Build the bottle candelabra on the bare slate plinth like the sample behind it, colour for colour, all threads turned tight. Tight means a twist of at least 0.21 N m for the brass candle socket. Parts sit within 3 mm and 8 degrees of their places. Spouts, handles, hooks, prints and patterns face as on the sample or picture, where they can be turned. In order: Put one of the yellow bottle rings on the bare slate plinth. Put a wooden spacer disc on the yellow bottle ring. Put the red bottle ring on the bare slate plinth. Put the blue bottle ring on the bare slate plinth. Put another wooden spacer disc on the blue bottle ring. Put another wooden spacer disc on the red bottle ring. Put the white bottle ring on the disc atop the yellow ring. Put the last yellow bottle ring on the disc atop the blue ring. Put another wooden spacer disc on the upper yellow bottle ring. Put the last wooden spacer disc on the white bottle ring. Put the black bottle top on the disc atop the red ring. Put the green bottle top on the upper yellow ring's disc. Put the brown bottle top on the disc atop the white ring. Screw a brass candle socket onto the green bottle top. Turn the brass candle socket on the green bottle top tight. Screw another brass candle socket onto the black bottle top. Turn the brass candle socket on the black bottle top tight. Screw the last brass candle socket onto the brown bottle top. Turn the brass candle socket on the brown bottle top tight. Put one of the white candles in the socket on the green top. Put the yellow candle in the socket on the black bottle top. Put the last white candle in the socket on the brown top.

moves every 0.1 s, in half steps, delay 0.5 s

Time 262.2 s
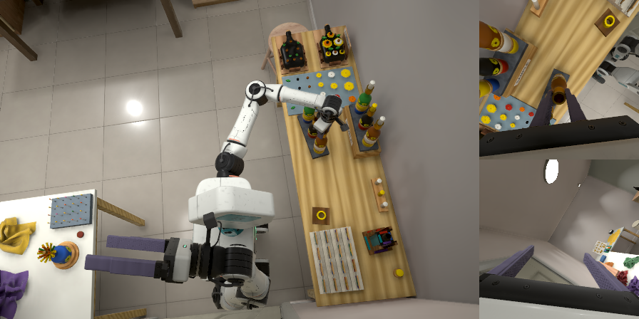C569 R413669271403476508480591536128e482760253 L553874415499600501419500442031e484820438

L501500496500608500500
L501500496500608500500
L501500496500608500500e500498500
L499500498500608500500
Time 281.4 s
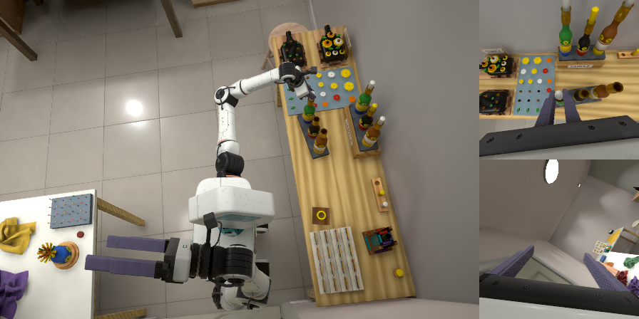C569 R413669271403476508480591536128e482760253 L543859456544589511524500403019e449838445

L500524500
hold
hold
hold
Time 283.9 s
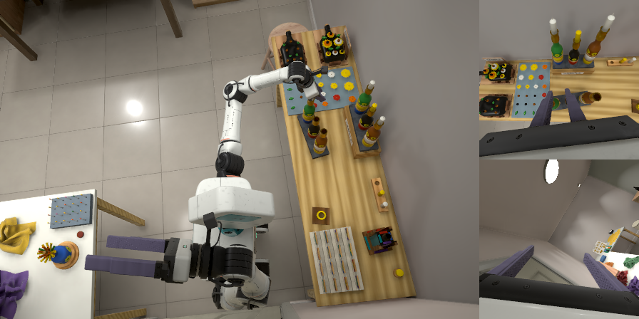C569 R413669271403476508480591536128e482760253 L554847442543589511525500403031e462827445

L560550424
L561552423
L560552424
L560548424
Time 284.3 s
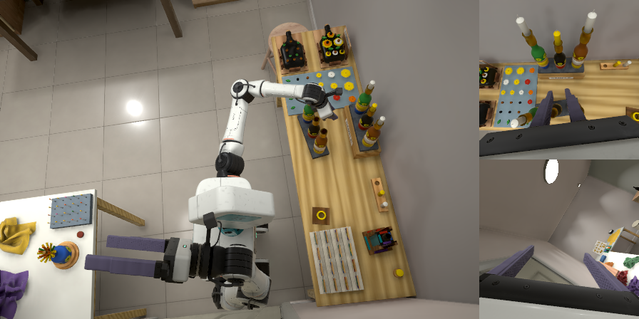C569 R413669271403476508480591536128e482760253 L567858425543589511524500403031e471822443

L560548424
L560550424e573492453
L560550426e573494447
L560548426
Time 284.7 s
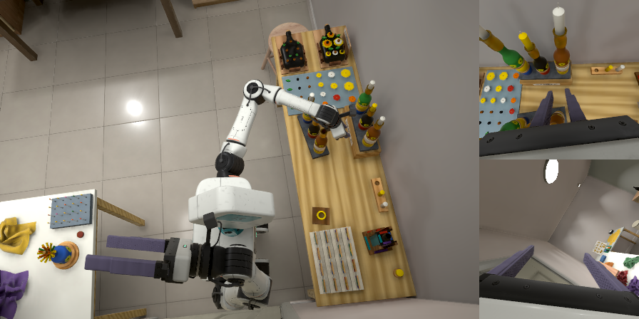C569 R413669271403476508480591536128e482759253 L578868411543589511524500403031e482819439

L560548424
L560548424
L560548424
L560550426
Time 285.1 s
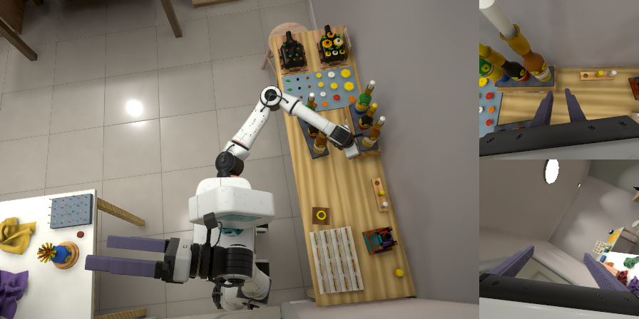C569 R413669271403476508480591536128e482760253 L591879394543589511524500403031e498817430

L560548426
L559546428
L552544435
L536536455
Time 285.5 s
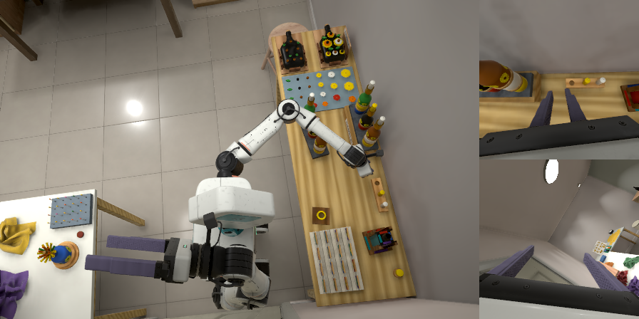C569 R413669271403476508480591536128e482760253 L606891375543589511524500403031e517820412

L520526477
L509514495
hold
hold
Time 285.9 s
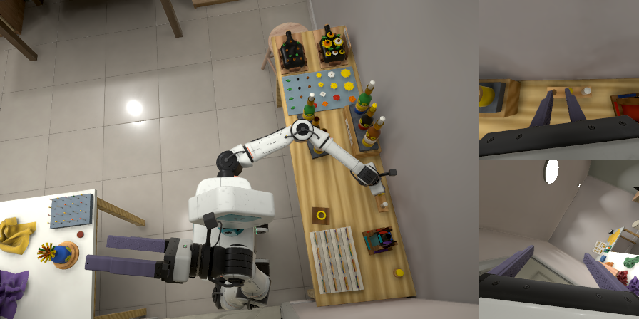C569 R413669271403476508480591536128e482760253 L618902359543590511524500403031e528828393

hold
L498502501
L496510499500498500500
L496526499
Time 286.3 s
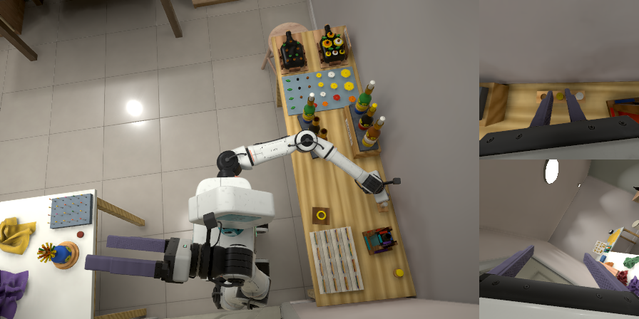C569 R413669271403476508480591536128e482760253 L621906356544589511524500403031e529831389

L497540499
L501542502
L503532501
L500518500
hold
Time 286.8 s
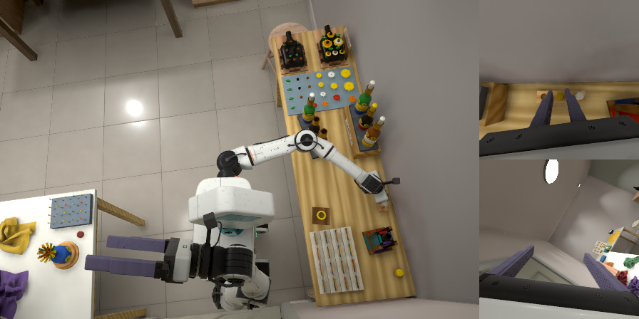C569 R413669271403476508480591536128e482760253 L620907356544589511525500403031e529832389

hold
L500500500500500500469
hold
hold
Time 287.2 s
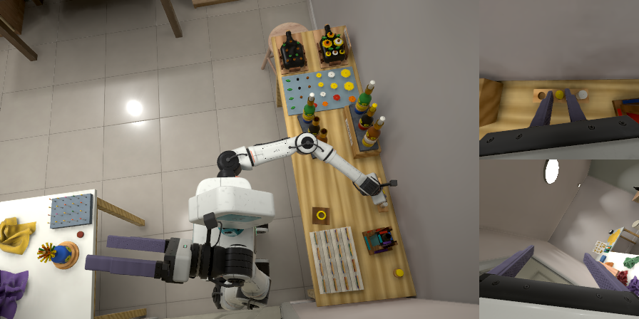C569 R413669271403476508480591536128e482760253 L620915356544589511525500403031e530835388

hold
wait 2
L500496500
L500478500
L499456503
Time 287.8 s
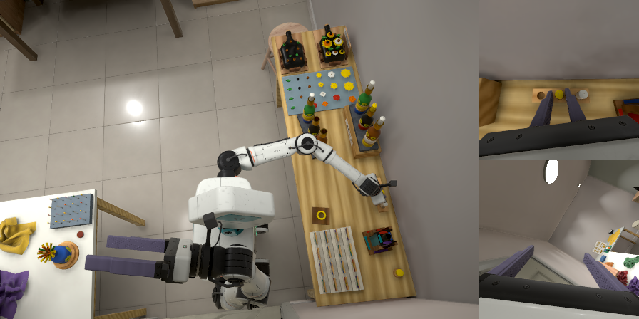C569 R413669271403476508480591536128e482760253 L620915356544589511525500403031e529835388

L490434509e491456524
L481420521
L466420538
L453428551
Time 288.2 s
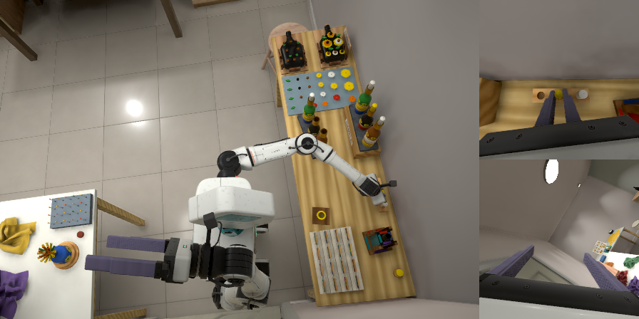C569 R413669271403476508480591536128e482760253 L620915356544589511525500403019e529834388

L448432559
L446432561
L446432560
L446432560
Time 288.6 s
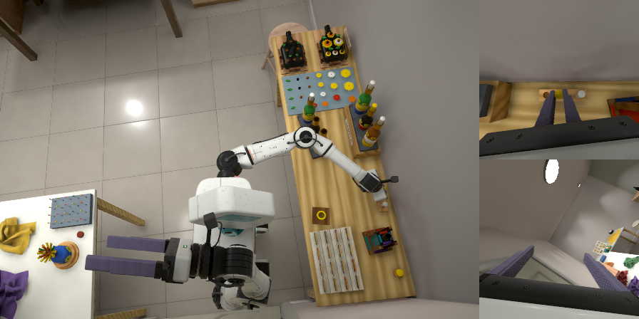C569 R413669271403476508480591536128e482760253 L617900359544589511525500403019e526824396

L446432560
L446432561
L446432561e438478549
L446432561
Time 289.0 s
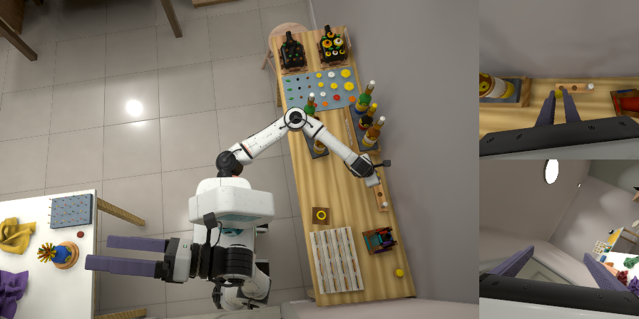C569 R413669271403476508480591536128e482760253 L606885372544589511525500403019e516817413

L442438563
L439446566
L437456571
L434468576
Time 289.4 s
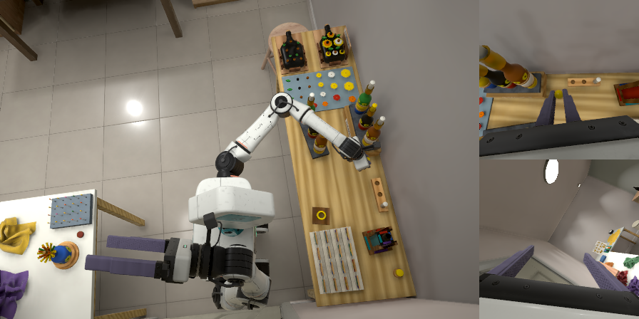C569 R413669271403476508480591536128e482760253 L594869385545589511525499403019e503812425

L432480577
L430490577
L430496577
L431502579
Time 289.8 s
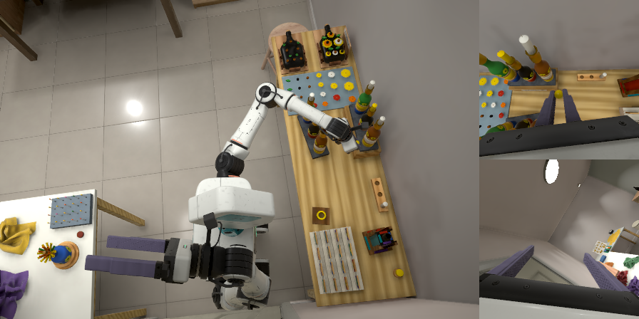C569 R413669271403476508480591536128e482760253 L583858397544589511525500403019e493812432

L432508577
L437518571
L452540553
L467558536
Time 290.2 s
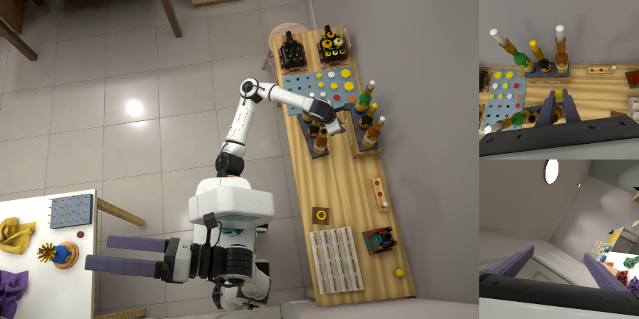C569 R413669271403476508480591536128e482760253 L566853416544589511525499403019e472820442

L483558518
L494546508
L498526501
L500508500
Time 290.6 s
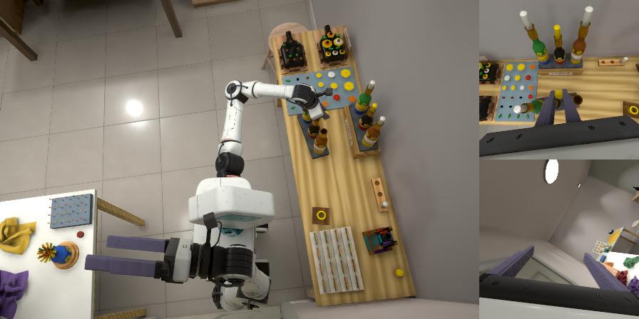C569 R413669271403476508480591536128e482760253 L552855432544589511525500403019e457831445

hold
hold
L500506500
L499514498500502500500
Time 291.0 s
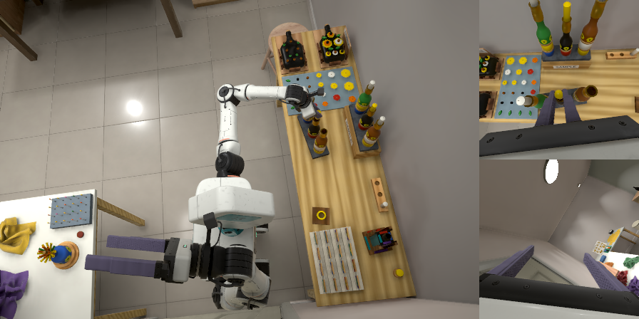C569 R413669271403476508480591536128e482760253 L549867435544589511525500403019e452835445

L499520498
L500520500
L500520500e495512497
L502524499
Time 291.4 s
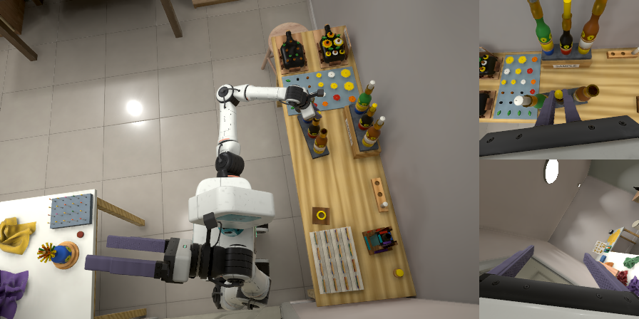C569 R413669271403476508480591536128e482760253 L549867435544589511525500403019e452835445

L502522499
L502524499
L503526501
L503524501
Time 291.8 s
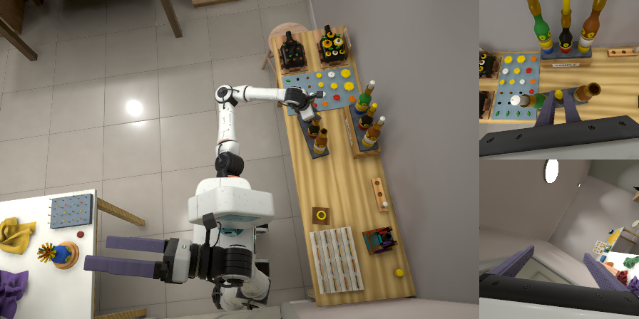C569 R413669270403476508480591536128e482760253 L549871435544589511524500403019e450836445

L501524502
hold
hold
hold
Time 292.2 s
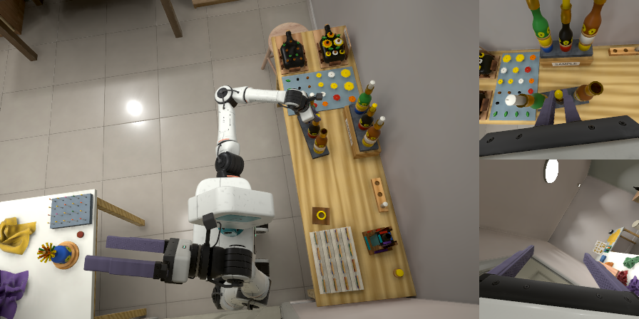C569 R413669270403476508480591536128e482760253 L549873435544589511524500403019e450837445

L503514501
L503504501499500503512
L502502499
hold
hold
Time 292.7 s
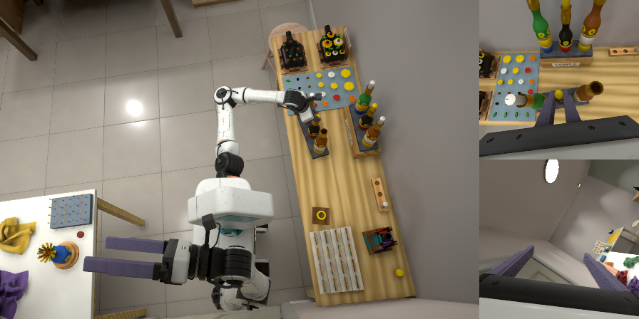C569 R412669270403476508480591536128e482760253 L549873435545588511524500403019e449837445

L500498500
L498478501
L500452500
L507428496
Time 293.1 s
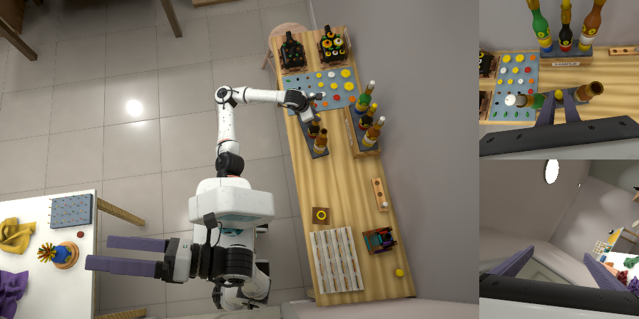C569 R413669271403476508480591536128e482760253 L549873435545589511524500403028e449837445

L513416487
L522432472
L534462455
L549498438
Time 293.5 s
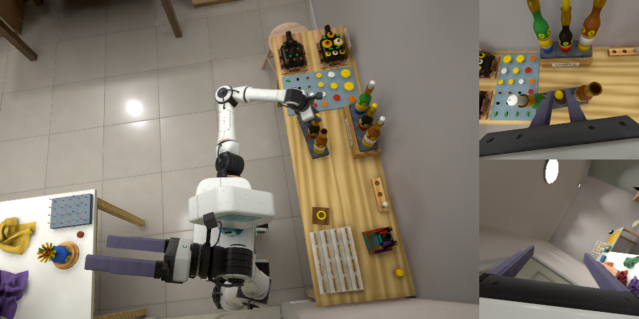C569 R413669271403476508480591536128e482760253 L549869435544589511524500403031e451836445

L558524427
L563540423e559466487
L563546423500500500500e563464482
L561546423
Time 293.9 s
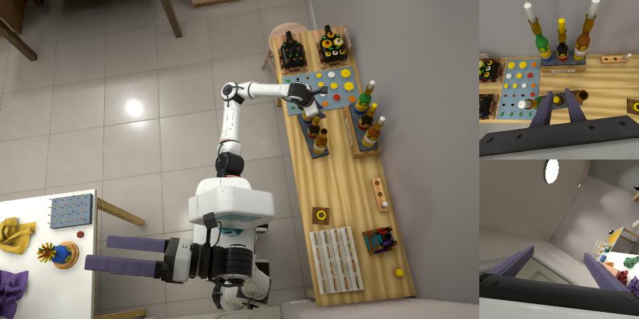C569 R413669271403476508480591536128e482760253 L553855429544589511524500403031e460828445

L561544422
L561546422
L563546423
L563546423
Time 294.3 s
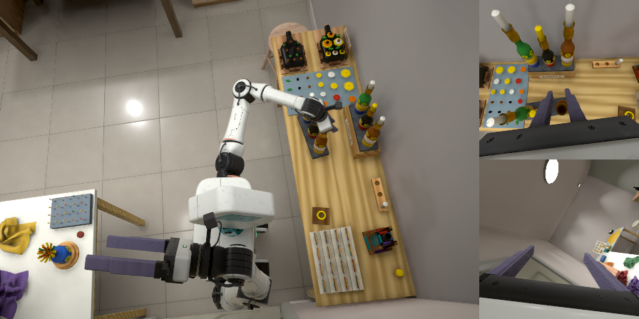C569 R413669271403476508480591536128e482760253 L567862413544589511524500403031e474820442

L561546423
L561544423e574494443
L561544423
L563544423
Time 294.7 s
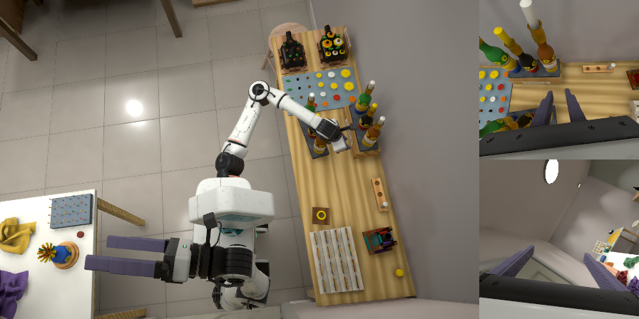C569 R413669271403476508480591536128e481760253 L580872396543589511524501403031e491816434

L563546423
L563544423
L562544425
L562544425
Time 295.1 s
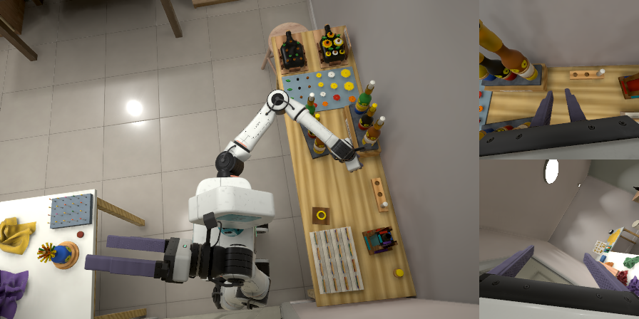C569 R413669271403476508480591536128e482760253 L593882378543589511524500403031e508815421

L562544425
L560542426
L556538433
L540532454
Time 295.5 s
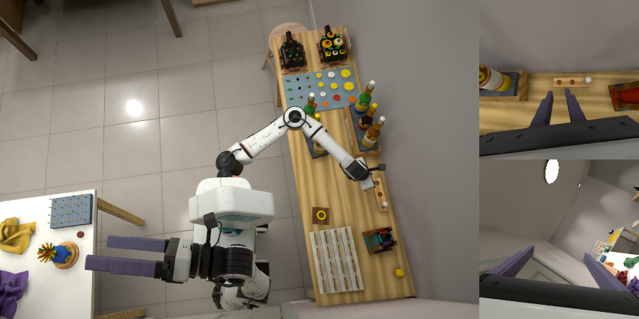C569 R413669271403476508480591536128e482760253 L607892361543589511524500403031e522820403

L522526478
L511514494
hold
hold
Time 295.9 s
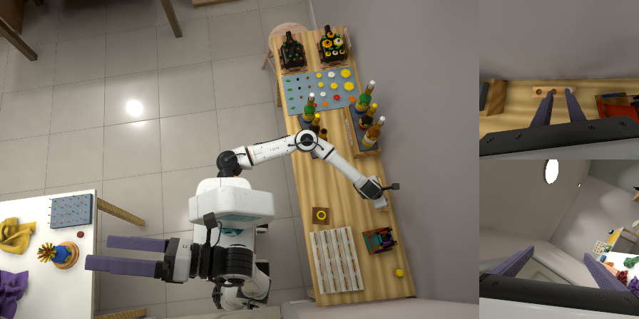C569 R413669271403476508480591536128e482760253 L620902345543590511524500403031e531828382

hold
hold
L501512502
L499524503
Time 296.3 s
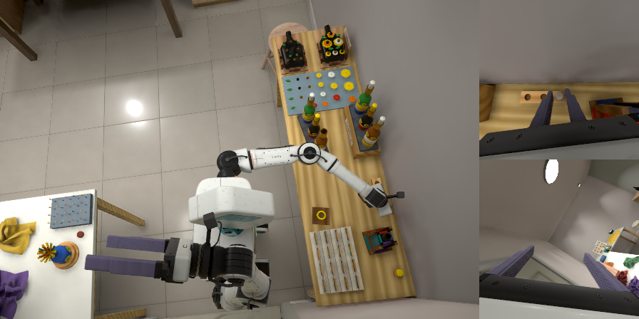C569 R413669271403476508480591536128e482760253 L622906342544589511524500403031e532832376

L499536503
L500538500
L499532498
L500522500
L500512500
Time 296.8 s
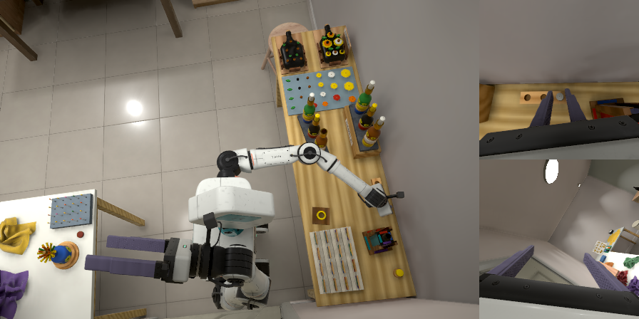C569 R413669271403476508480591536128e482760253 L622907342544589511524500403031e532832376

hold
hold
L500500500500500500469
hold
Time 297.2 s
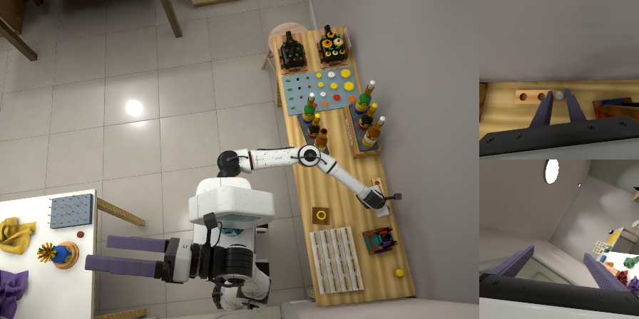C569 R413669271403476508480591536128e482760253 L622915343544589511524500403031e532837375

hold
hold
L500496500
L500478500
L499456503
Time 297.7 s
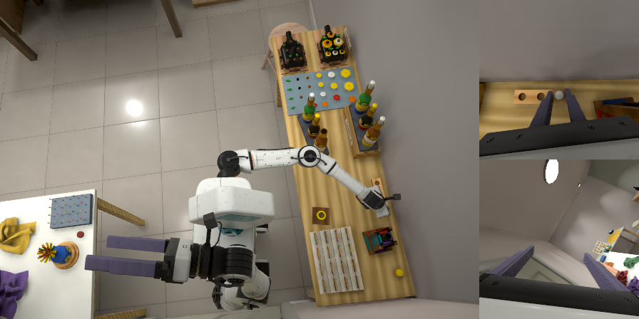C569 R413669271403476508480591536128e482760253 L622915342544589511524500403029e532837375

L492438509
L481430521e494448540
L462436539
L446446555
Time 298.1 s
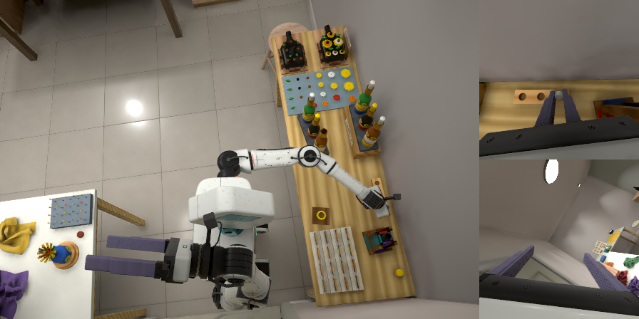C569 R413669271403476508480591536128e482760253 L622915342544589511524500403019e532837375

L439450566
L436450569
L435452567
L435452567
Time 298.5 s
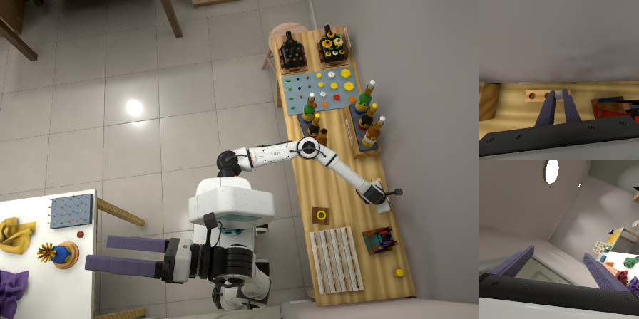C569 R413669270403476508480591536128e482760253 L618900347545589511524500403019e530826385

L436452569
L436450569
L436450569
L436450569
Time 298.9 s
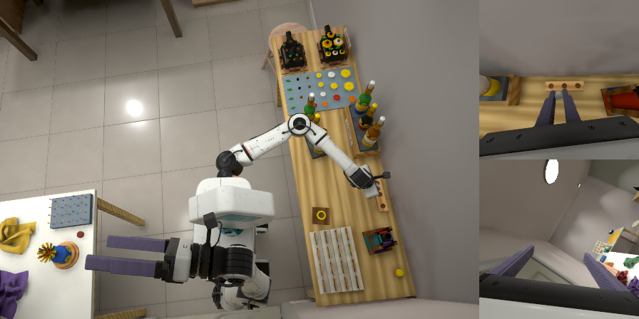C569 R413669271403476508480591536128e482760253 L605888361545589511524500403019e521817406

L436452569
L436452569e426494551
L438450568
L438450568
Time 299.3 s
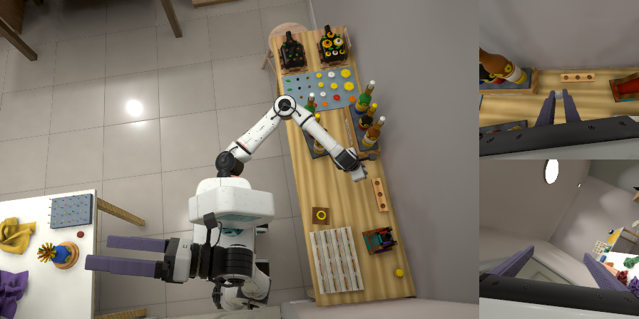C569 R413669271403476508480591536128e482760253 L592879374545589511524500403019e511814418

L436450569
L436450569
L438450568
L441454565
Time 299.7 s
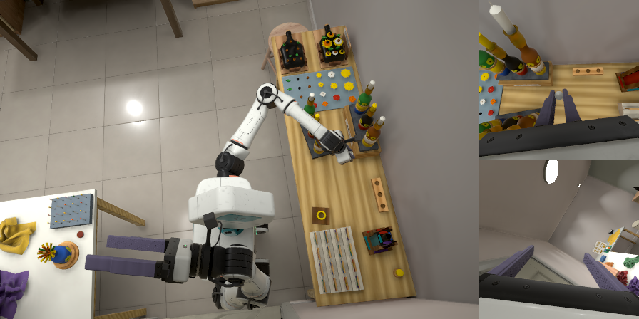C569 R413669271403476508480591536128e482760253 L577867391545589511524500403019e491813434

L450470554
L462490539
L480512523
L493526511
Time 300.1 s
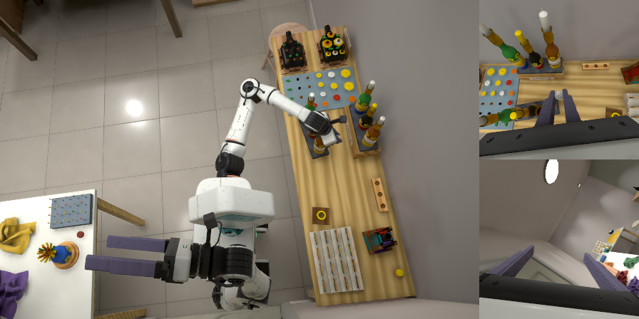C569 R413669271403476508480591536128e482760253 L563856406545589511524500403019e475818441

L499522504
hold
hold
hold
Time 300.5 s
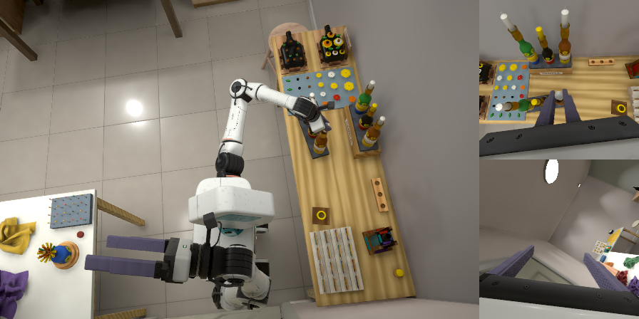C569 R413669271403476508480591536128e482760253 L555853415544589511524500403019e467823444

L500508500
L499516498
L499520498
L500518500
L500518500
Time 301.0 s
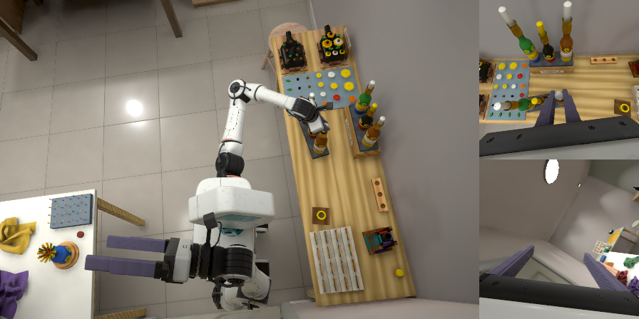C569 R413669271403476508480591536128e482760253 L555856415544589511524500403019e466824444

L500522500
L500524500
L500524500
L500524500
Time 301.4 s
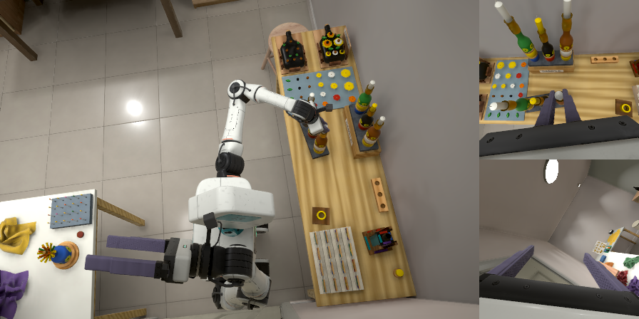C569 R413669271403476508480591536128e482760253 L555859415544589511524500403019e465825444

L500524500
L500524500
hold
hold
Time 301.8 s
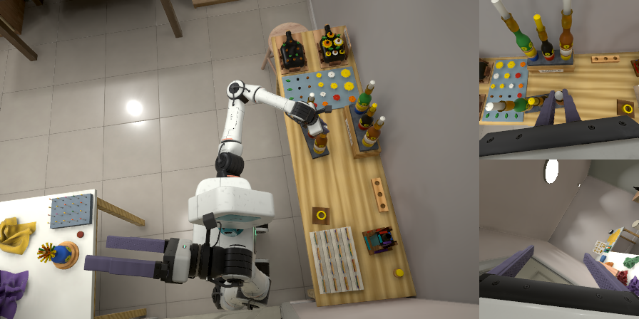C569 R413669271403476508480591536128e482760253 L555862415545589511524500403019e464827444

L498514501
L498504501497500505512
hold
L498502501
